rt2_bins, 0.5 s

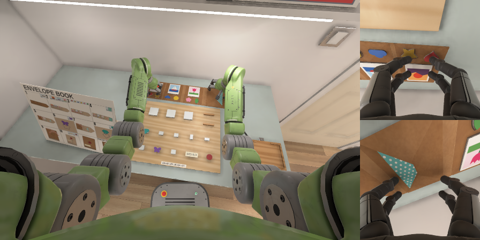R 680 -238 33, 45 0 -89, 43 87 22, 86, tips 19 -51 146, 18 51 146, -18 51 146, -18 -51 147. L 690 163 25, 31 -4 -95, 13 99 0, 35, tips 18 26 147, 18 -25 146, -18 -27 147, -18 27 147. Base. Head 0 60. Camera 98 -1 692, 50 0 -87, 0 -100 0

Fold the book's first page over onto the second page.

0 128 128 127 128 128 128 80 128 128 129 128 128 128 128 128 128 128 128 128 137 136 142 120 124 157 172 128 128 127 128 128 127 128 128 128 128 128 128 128 128 128 128 128
